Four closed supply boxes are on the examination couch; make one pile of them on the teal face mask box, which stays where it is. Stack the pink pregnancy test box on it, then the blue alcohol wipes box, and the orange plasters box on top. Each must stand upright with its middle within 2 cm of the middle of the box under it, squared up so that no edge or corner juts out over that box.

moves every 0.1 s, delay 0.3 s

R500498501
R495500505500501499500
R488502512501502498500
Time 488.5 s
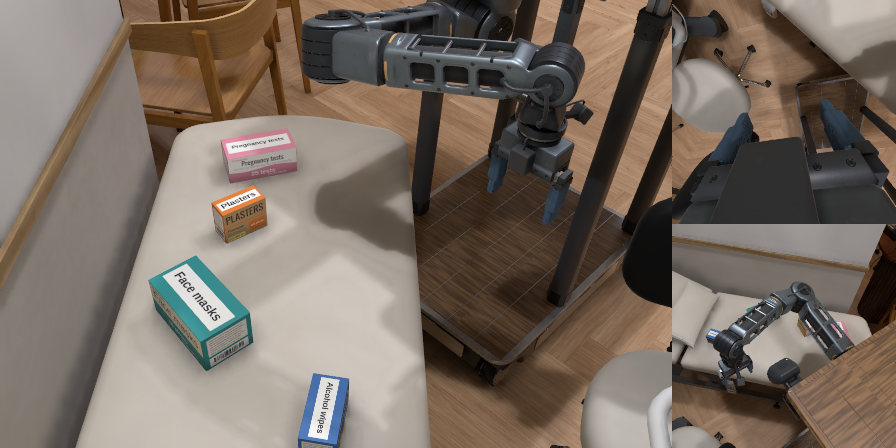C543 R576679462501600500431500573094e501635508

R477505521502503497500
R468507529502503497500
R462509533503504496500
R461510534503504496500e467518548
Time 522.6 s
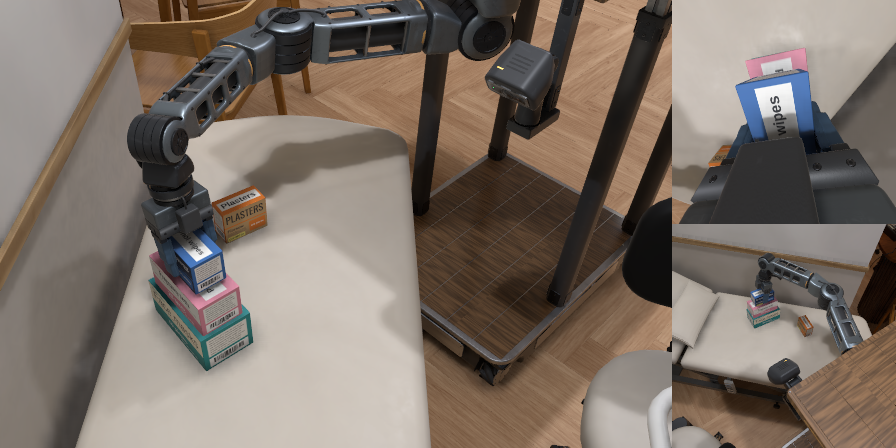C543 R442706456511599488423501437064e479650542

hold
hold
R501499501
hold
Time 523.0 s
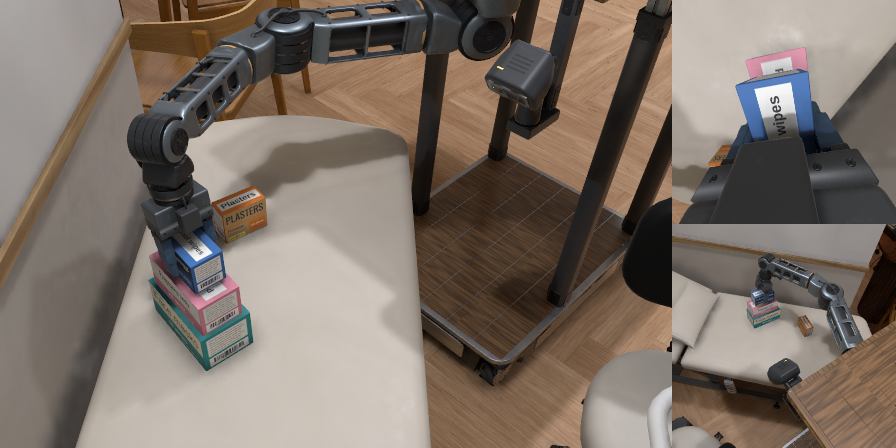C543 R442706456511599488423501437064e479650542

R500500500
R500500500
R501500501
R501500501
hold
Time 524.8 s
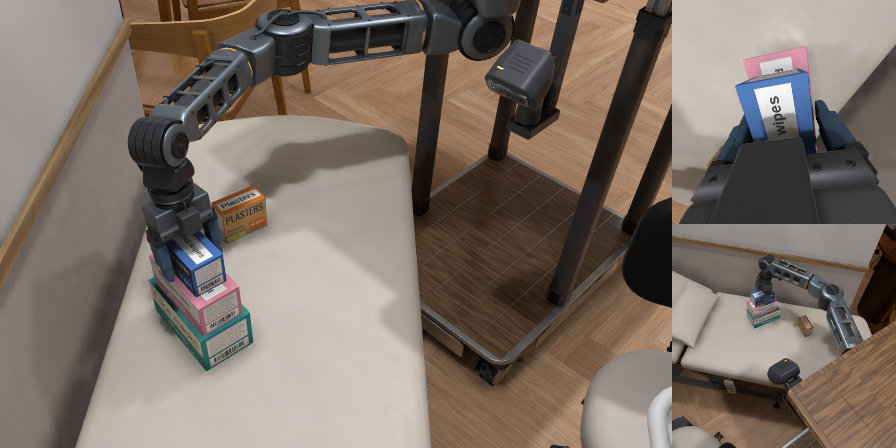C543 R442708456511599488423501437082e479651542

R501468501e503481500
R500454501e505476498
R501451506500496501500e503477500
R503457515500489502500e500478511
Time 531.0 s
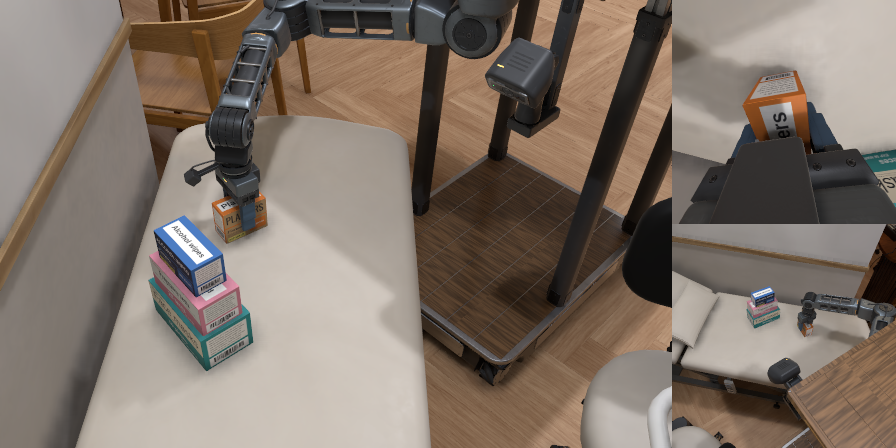C543 R453743524500600500556500417055e479668607

R500488497500503500500
R500476492500506500497
R499464484500511500500e495481488
R497455477500516501500e493475480
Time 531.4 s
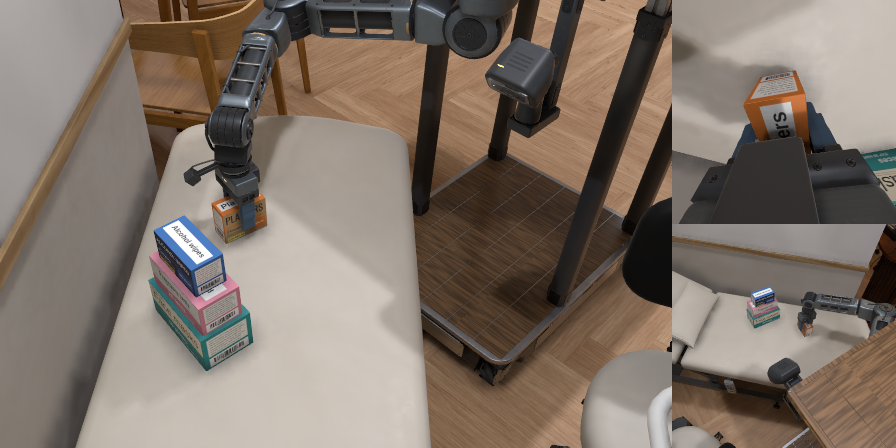C543 R453743524500600500556500417054e479668607

R497450473500519500500e492473476
R497451471500519500500e494475473
R496452470500519500500e495475470
R496452469500519500500e496477468
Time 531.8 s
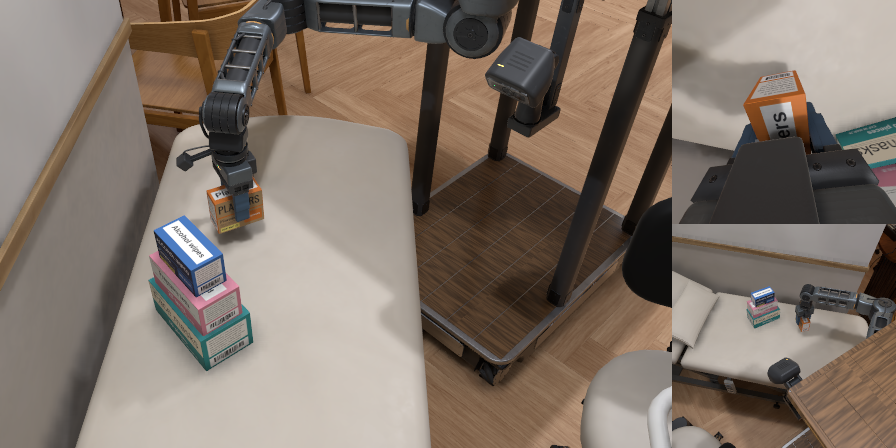C543 R452730517500600500543500410053e477660602

R496453469499519500500e498475469
R497456469499519500500
R497457468500519500500
R496458469500519500500
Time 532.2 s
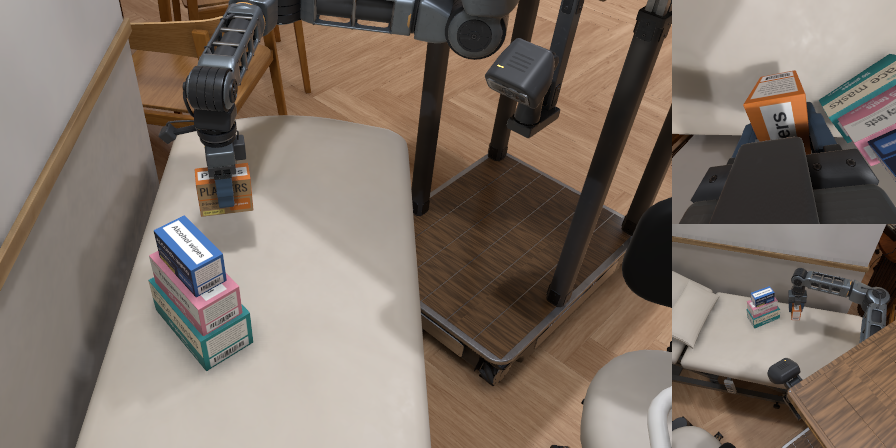C543 R450709504500600500515500401053e474649590

R496460469500519501500e505478465
R496462469500519501500e507478464
R496464468499519500500e508481463
R496468470499519500500e509484463
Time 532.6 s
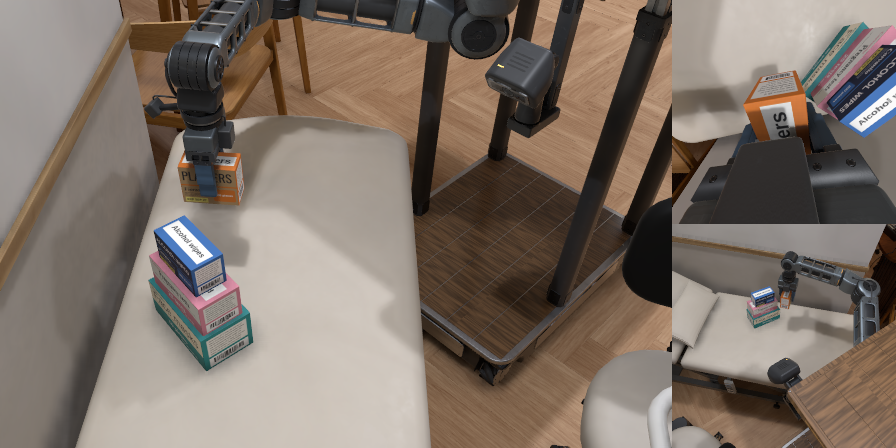C543 R447691491501600500486500401053e474640575

R496472470500519500500e511487462
R497476470500519501500e512490461
R497483470500519501500e513493462
R497491472499518501500
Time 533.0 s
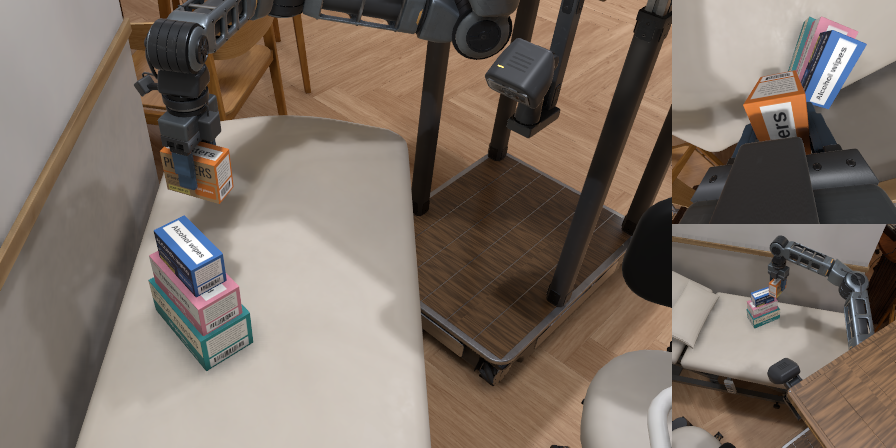C543 R445676477501600499458500409053e477631559

R497506476499517500500
R497519481500516500500
R498525488500510501500
R500522495499505501500
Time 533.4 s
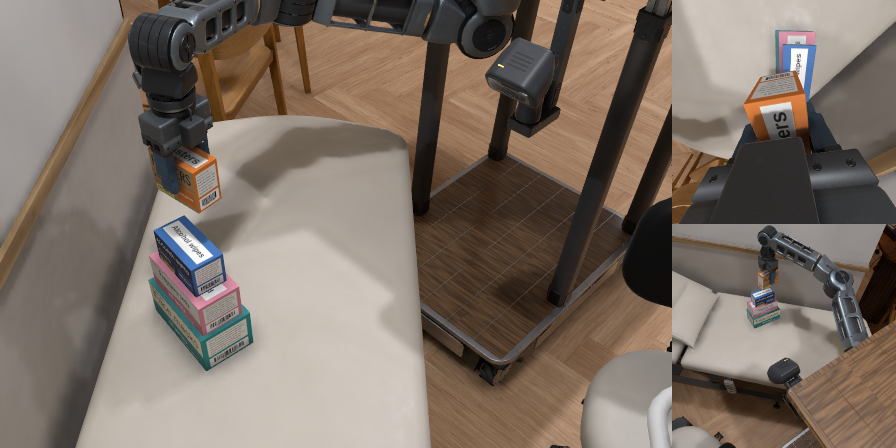C543 R443669464501600499435500424053e482628543

R500513499
R500503500
hold
R501498501
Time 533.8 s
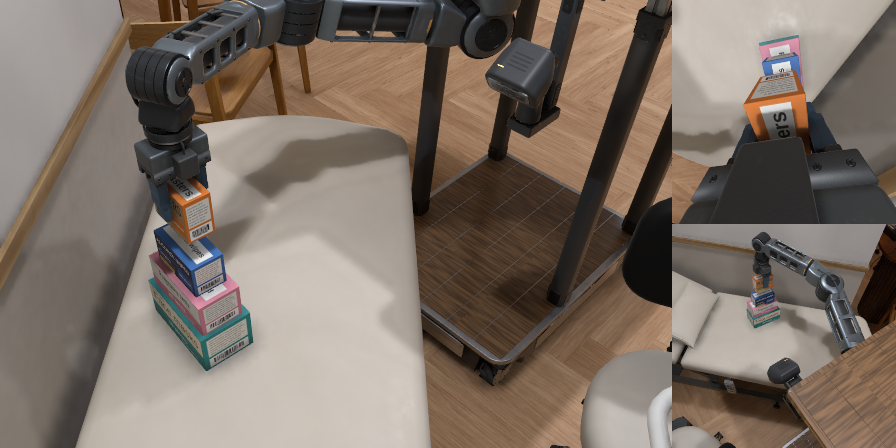C543 R442679458501600499423500436053e483634537

hold
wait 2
R500497502
hold
hold
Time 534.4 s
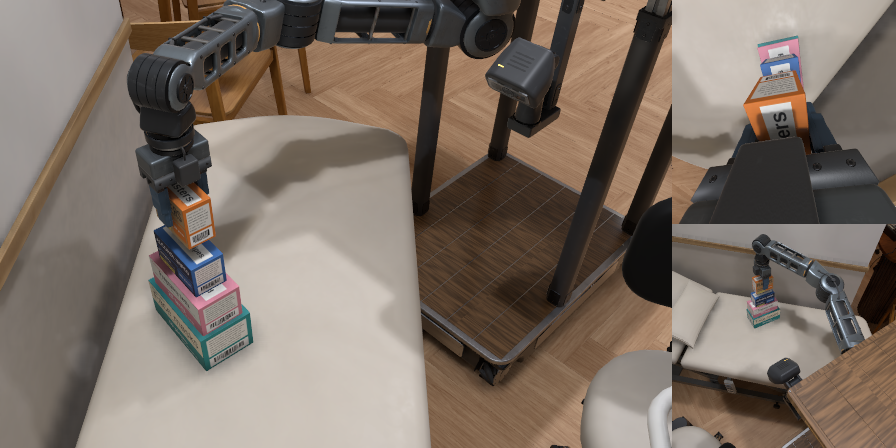C543 R442681458500600498423499437053e483635538

hold
R501502499501500500500
R501506499502500501500
R501508499
